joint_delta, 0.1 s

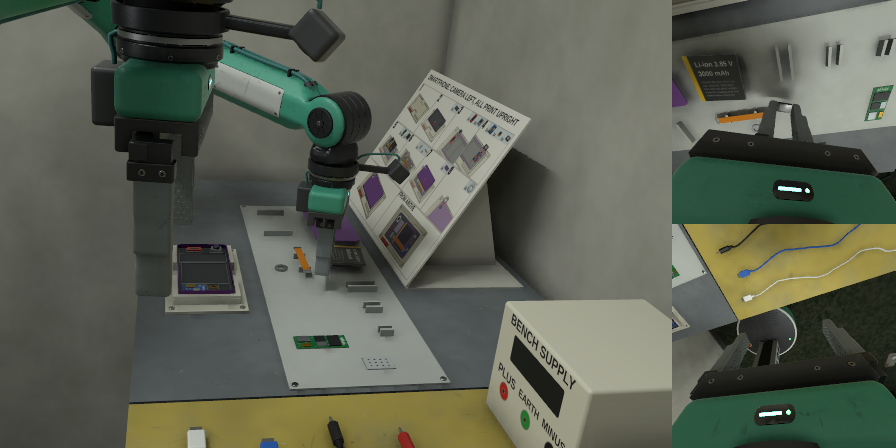R joints 54 56 -64 128 -108 98 -114, 437 -245 262, 0 0 -100, 0 -100 0, 110. L joints 42 35 -62 82 53 -81 29, 595 241 38, 0 -1 -100, -19 -98 1, 21. Torso joints 801. Base. Camera 496 -703 451, 11 93 -35, 99 -8 10

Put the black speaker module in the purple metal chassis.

R499500500500499500500500 L465525512581498489592498 B500500500
